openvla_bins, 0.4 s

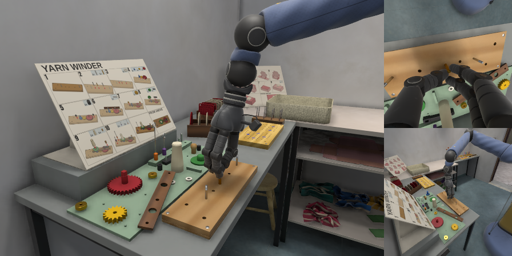R 73 111 699, -20 97 16, -65 -1 -76, 0, tips 0 -10 176, 15 12 178, -15 5 176. Base. Camera 373, 0 -96 -29

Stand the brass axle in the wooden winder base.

128 128 128 128 128 128 16 128 121 128 128 133 128 128 135 129 128 128 128
